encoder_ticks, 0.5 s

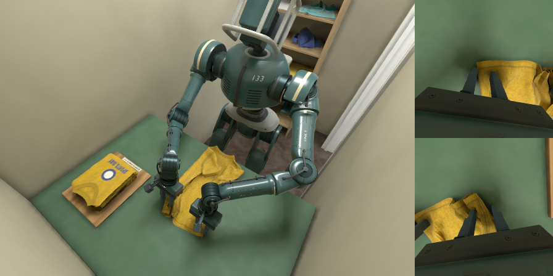R joints 50 -1 -42 64 23 -94 38, 578 -33 817, 21 -1 -98, 0 -100 1, 36. L joints 69 27 -84 74 64 -73 49, 575 143 797, 20 -1 -98, 0 -100 1, 28. Torso joints 376. Base. Camera 824 320 1633, -56 -38 -73, -59 81 3
2620,2036,1568,2777,2315,973,2478,36,2833,2350,1096,2885,2780,1215,2606,28,376,0,0,2048

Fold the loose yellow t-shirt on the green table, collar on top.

2621,2034,1567,2765,2314,982,2475,27,2830,2348,1095,2881,2778,1217,2604,28,376,0,0,2048
